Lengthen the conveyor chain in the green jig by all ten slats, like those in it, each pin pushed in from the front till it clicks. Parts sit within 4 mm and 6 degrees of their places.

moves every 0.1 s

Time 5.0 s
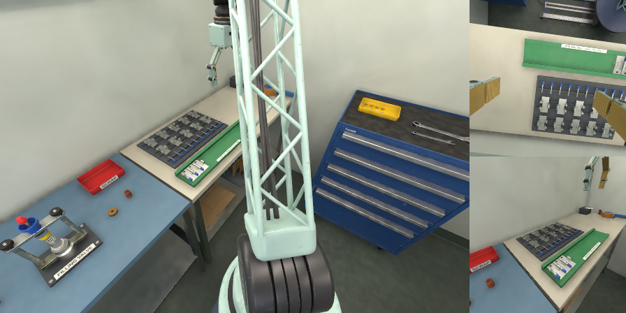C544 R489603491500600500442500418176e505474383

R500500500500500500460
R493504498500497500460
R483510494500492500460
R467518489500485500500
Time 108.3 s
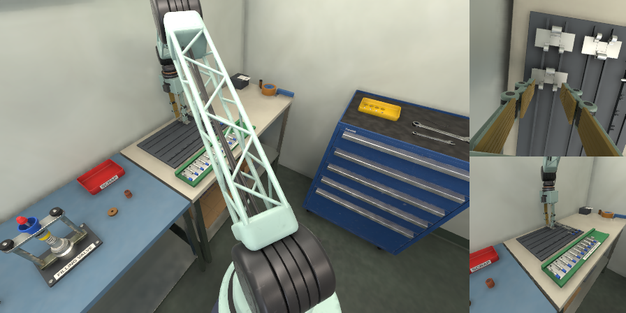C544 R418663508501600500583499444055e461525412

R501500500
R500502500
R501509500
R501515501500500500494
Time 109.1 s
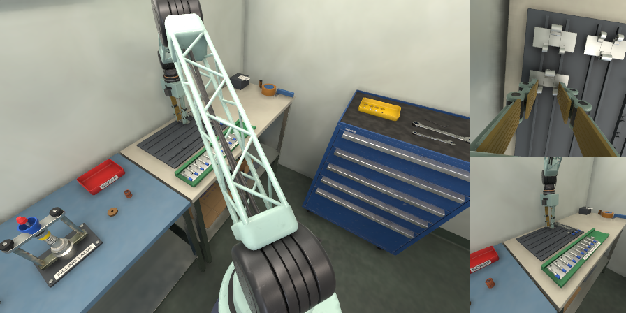C544 R419668508500600500583500443041e461527413

R500500500500500500490
R500498500500500500490
R501488499500500500490
R504478498
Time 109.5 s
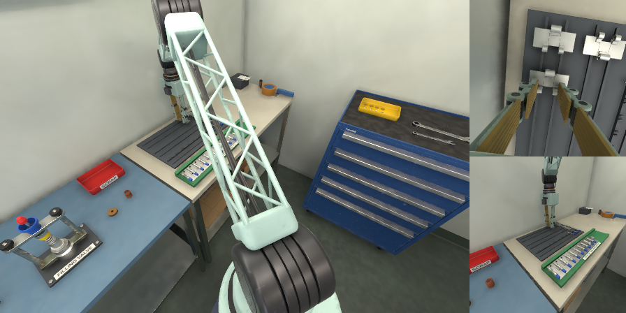C544 R419665508500600500582500443041e462526413

R519478494
R536488488
R552496483
R562498479
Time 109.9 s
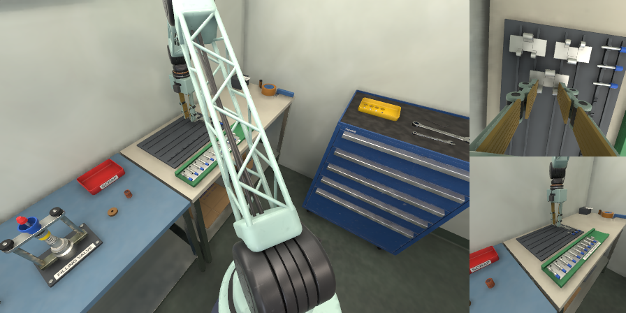C544 R436661502499600501583501444041e470514409

R566500478
R566501477
R565501478
R565501478
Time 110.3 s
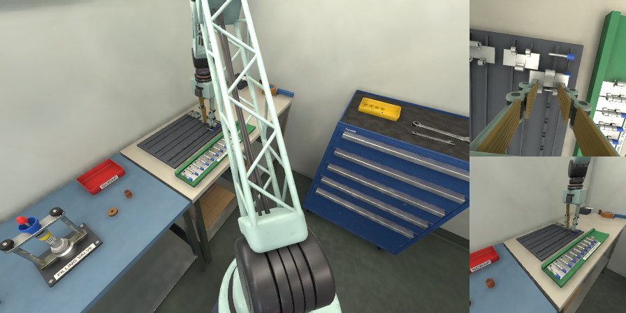C544 R465662493499600501582502443041e486501405

R566501478
R566501478
R562501480
R556501482
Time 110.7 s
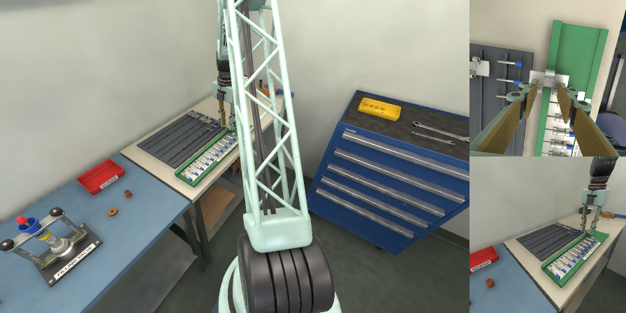C544 R492662483498600501582502443041e502493402

R541501487
R526500491
R512500496
hold
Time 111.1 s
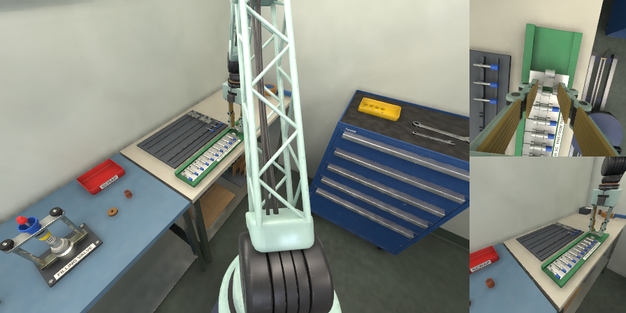C544 R502662480499600500582501443041e510491400

hold
hold
R500507500
R501514500
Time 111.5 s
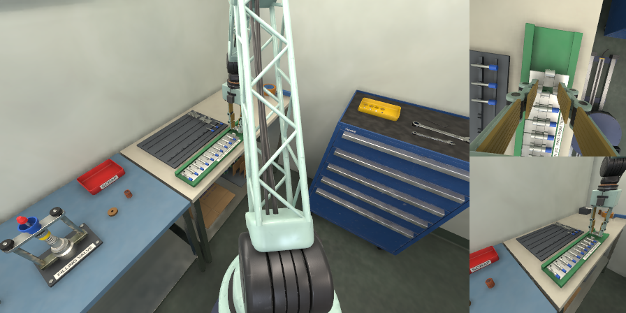C544 R502664480500600500582500443041e509491401

R499515501
R496509501
R494505497501500500500
R494504494
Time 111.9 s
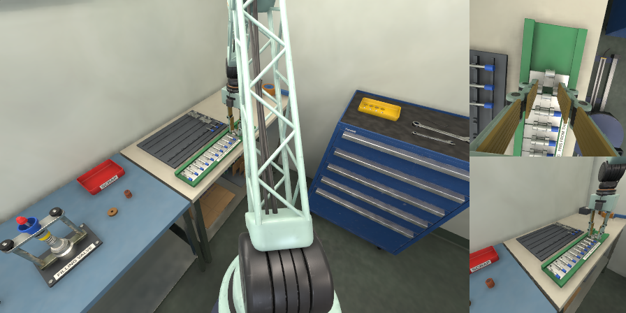C544 R500668479500600500582500443041e508494403

R494503493
R495501494
R497501496
hold
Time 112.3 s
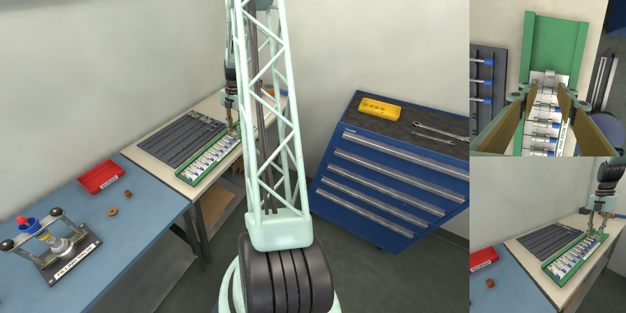C544 R499669477500600501582500443041e507493402

hold
hold
R499501500500499500510
R500501500500500500505
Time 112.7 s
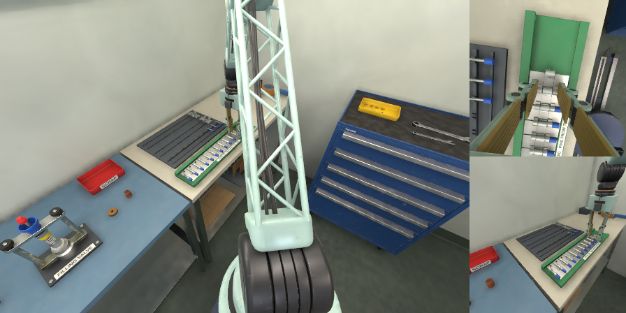C544 R499669477500600500583500444041e507493402

R500501501
hold
R500501500500499500504
hold
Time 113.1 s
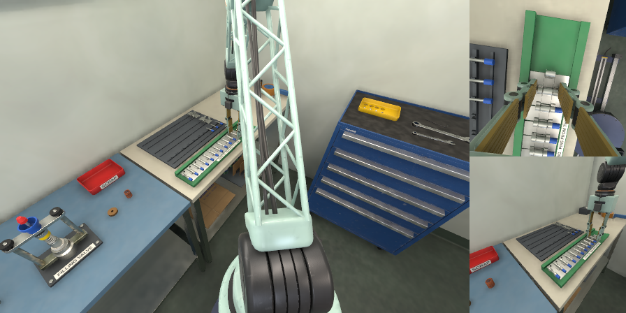C544 R499669477500600500583500444047e507493403

hold
hold
R499494500500501500500
R499484500
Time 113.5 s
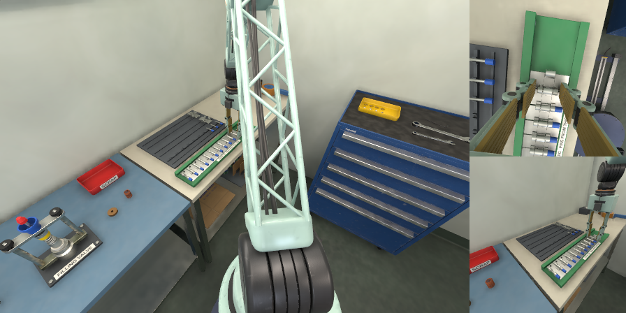C544 R499668477500600500582500443051e507493402

R494480500500510500475
R485486503500525500500
R478496505499535500500
R475500506499538500500
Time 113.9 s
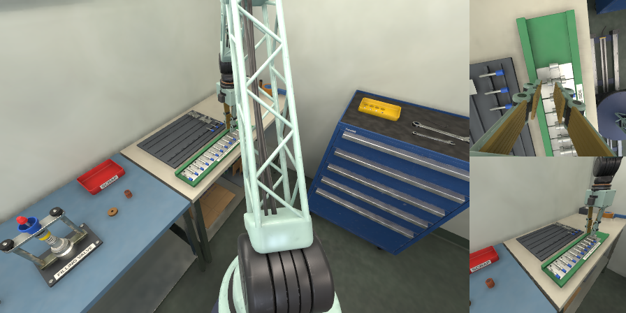C544 R492662479500600500555500416026e504490400

R475503506500538500500
R475505506501538500500
R476504506501538501500
R476503505500538501500
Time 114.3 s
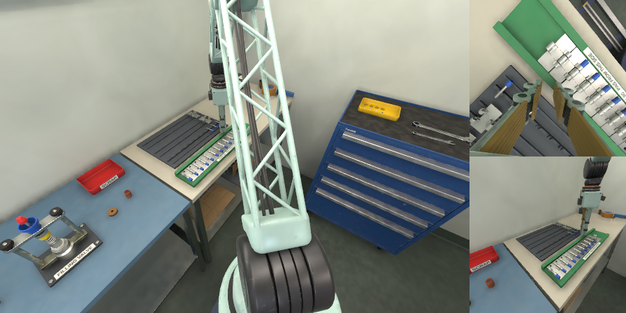C544 R482664481501600500500500400026e498493401

R476503506500538501500
R475504506501537501500
R478504504501532501500
R482503504500524501500
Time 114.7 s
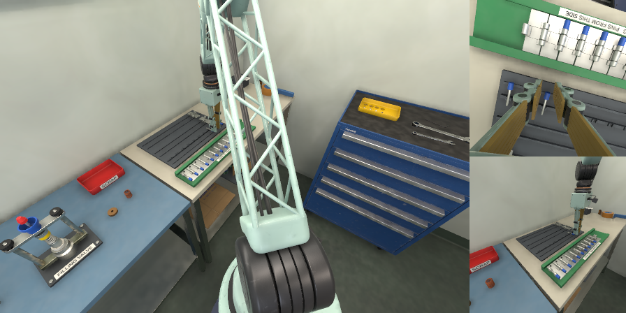C544 R472666483500600500451500413026e492497403

R490502503500513501500
hold
hold
R500499500
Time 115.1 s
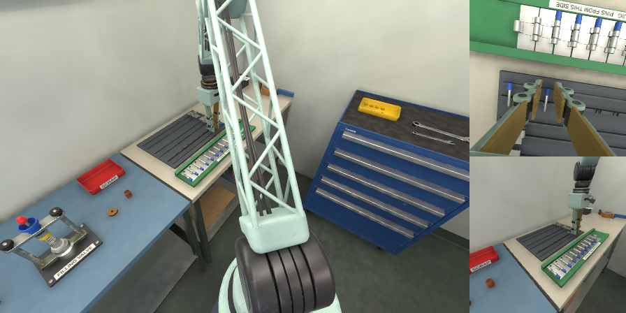C544 R470666484500600500445500417026e490498403

hold
R500500500
R500506500
R499513500
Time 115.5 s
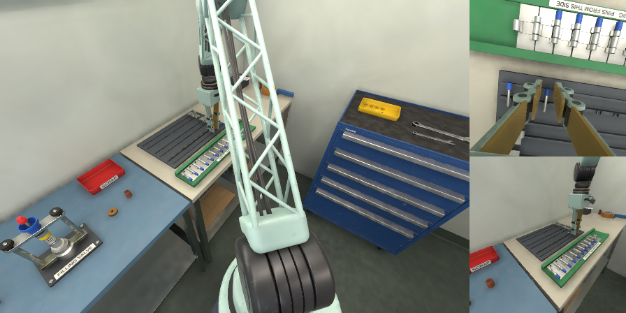C544 R470667484500600500445500416026e490498403

R499515500
R500511500500500500474
R500505500
hold
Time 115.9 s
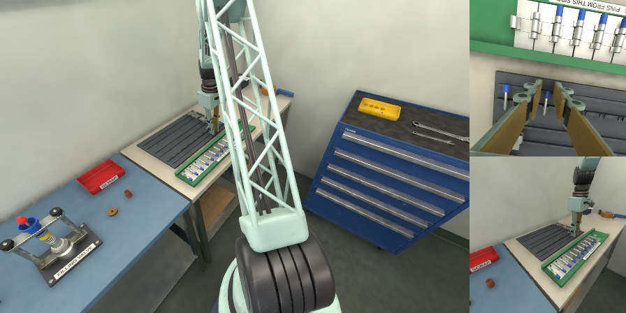C544 R470671484500600500445500416022e490500405

hold
hold
hold
hold
R501495500
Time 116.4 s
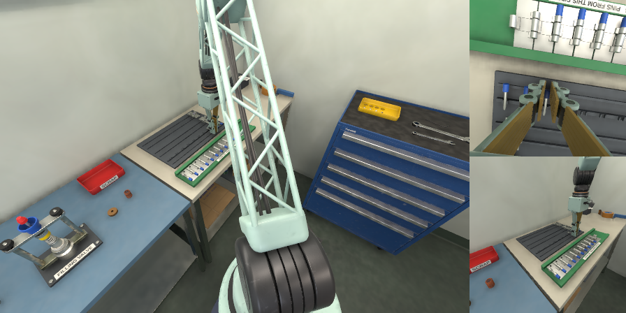C544 R470671484499600500445500416010e490500405

R501486499
R509480496
R522483491
R536490485500500500500
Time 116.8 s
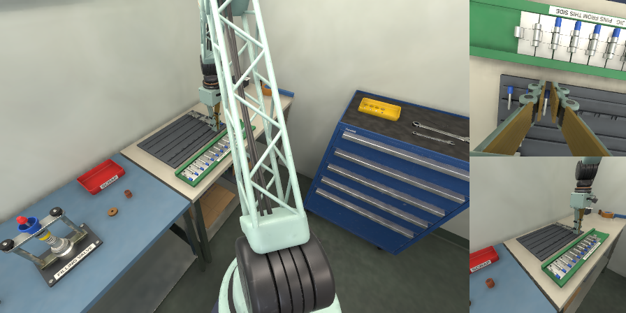C544 R474665482500600501445500416010e493495401

R546496480
R552499478
R554500477
R553499477498501499500
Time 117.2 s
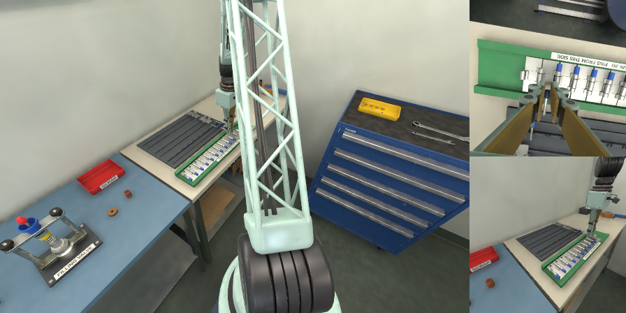C544 R495664473498600501445500416010e506488397

R552499477
R545503480
R535508485499500498500
R521513491
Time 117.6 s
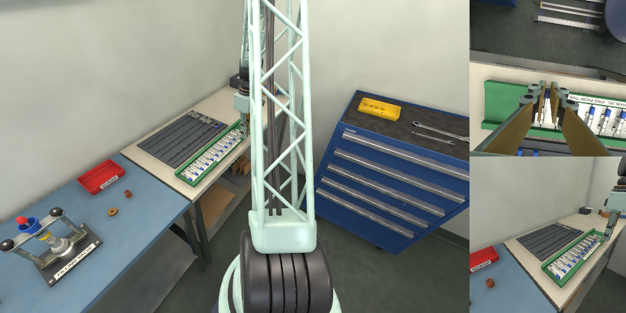C544 R515665465498600501444500417010e518484395

R509516496
R501513500
hold
hold
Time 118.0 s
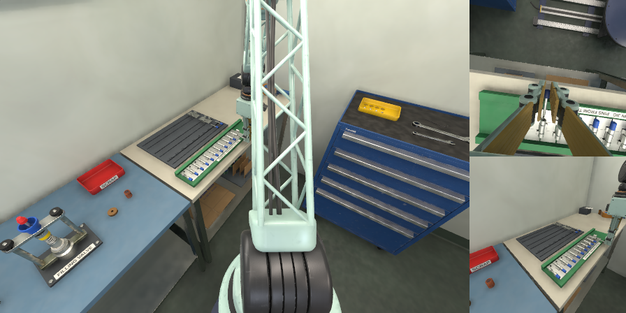C544 R517670463500600500444500417010e519487398

hold
hold
R497500502500501500500
R493500504
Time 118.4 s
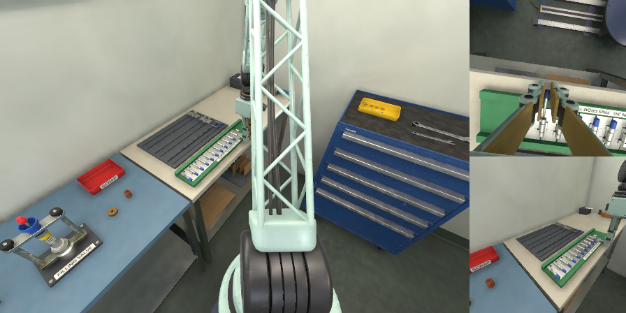C544 R516669464500600500444500417010e518487398

R491500505
R491500506
R491500506
R492501505
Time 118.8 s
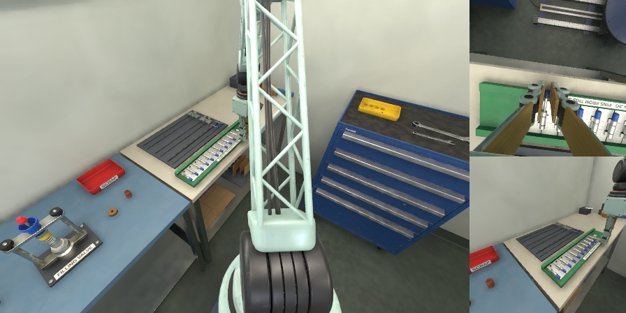C544 R512670466500600500444500417010e516488398

R495500503
hold
R500499501
hold
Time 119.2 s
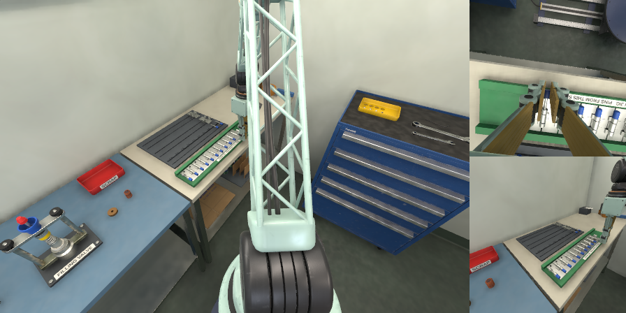C544 R512670467500600500444500417010e515489399

hold
hold
R494500504
R488500508
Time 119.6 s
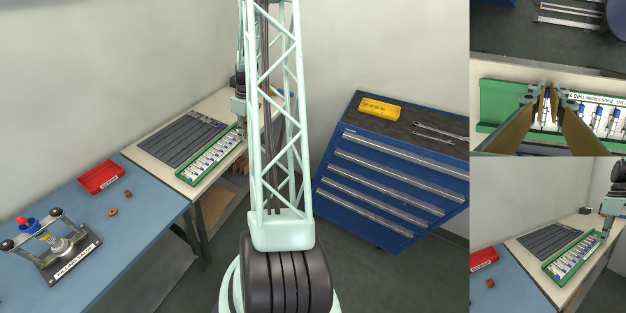C544 R510670468500600500444500417010e514489399

R486500510500499500500
R487500509501498501500
R491500507501498501500
R495500503
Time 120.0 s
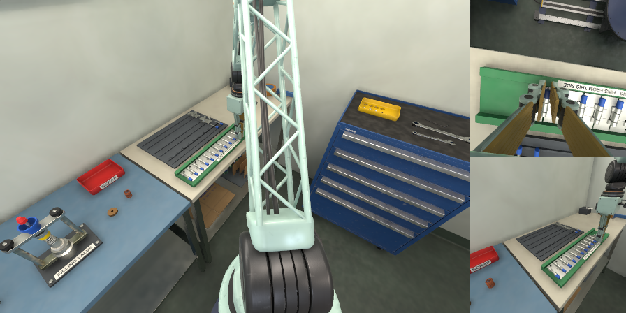C544 R506669471501600499445500416010e511491400

hold
hold
R498500501
R499500500500500500513
